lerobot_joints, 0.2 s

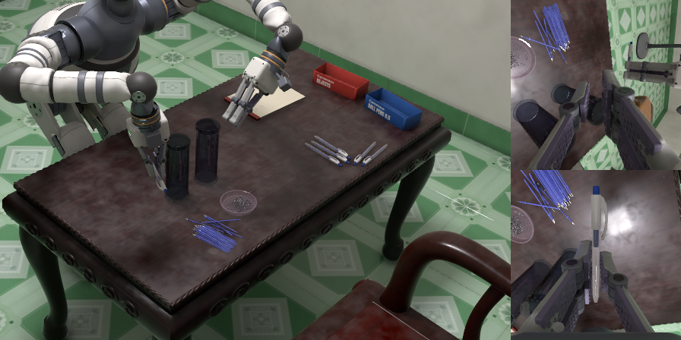R joints -32 129 -105 92 -69 -87 65, 484 -245 182, 3 15 -99, -43 -89 -15, 8. L joints 162 0 23 59 30 -67 172, 547 -42 260, -5 -71 -70, -17 -68 71, 14. Torso joints 272. Camera 1542 -1257 1278, -49 64 -60, 76 64 7
{"right_j1.pos": -32.4, "right_j2.pos": 129.0, "right_j3.pos": -105.4, "right_j4.pos": 92.1, "right_j5.pos": -68.9, "right_j6.pos": -86.9, "right_j7.pos": 65.4, "right_grip.pos": 7, "left_j1.pos": 162.4, "left_j2.pos": -0.4, "left_j3.pos": 22.7, "left_j4.pos": 59.0, "left_j5.pos": 30.5, "left_j6.pos": -66.7, "left_j7.pos": 172.1, "left_grip.pos": 12, "t1.pos": 271.9}

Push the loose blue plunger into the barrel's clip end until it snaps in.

{"right_j1.pos": -37.8, "right_j2.pos": 132.5, "right_j3.pos": -108.3, "right_j4.pos": 84.8, "right_j5.pos": -73.4, "right_j6.pos": -83.2, "right_j7.pos": 61.9, "right_grip.pos": 0, "left_j1.pos": 163.0, "left_j2.pos": -5.1, "left_j3.pos": 17.3, "left_j4.pos": 56.3, "left_j5.pos": 34.3, "left_j6.pos": -67.0, "left_j7.pos": 172.7, "left_grip.pos": 42, "t1.pos": 272.3}
